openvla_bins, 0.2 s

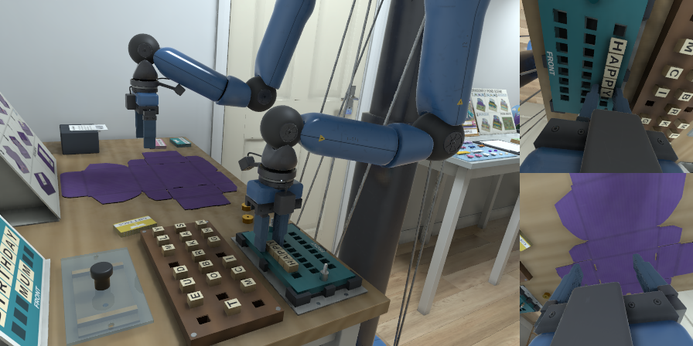R -304 -92 960, -9 94 33, -46 -33 82, 94. L 18 131 697, -9 94 33, -87 8 -48, 29. Base. Camera 369, 9 -94 -33

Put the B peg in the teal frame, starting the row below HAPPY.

128 128 128 128 128 128 255 128 111 121 128 128 128 79 128 128 128
